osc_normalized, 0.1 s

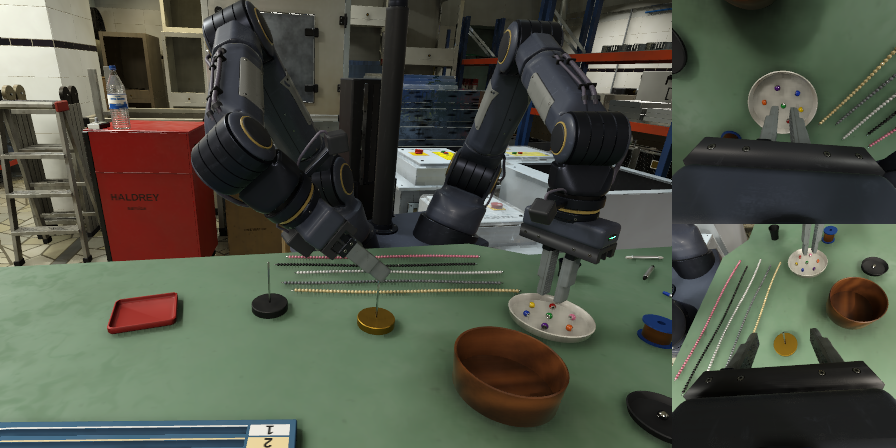R 424 -265 1015, -2 74 -67, 100 3 0, 74. L 498 12 957, -1 3 -100, -98 -20 0, 15. Camera 868 -480 1251, -87 34 -36, 35 94 3

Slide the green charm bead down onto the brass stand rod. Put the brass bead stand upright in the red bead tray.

[0.000, 0.006, -0.035, 0.000, 0.000, 0.000, -0.35, -0.001, 0.002, -0.017, 0.001, 0.001, 0.007, 0.72]
